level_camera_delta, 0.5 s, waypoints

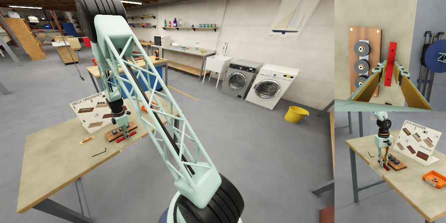R -351 742 630, 0 100 0, 62 0 -78, 25. Base. Camera 769, 0 61 79, 100 0 0

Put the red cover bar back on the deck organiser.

R494461507500500500475 B500500500
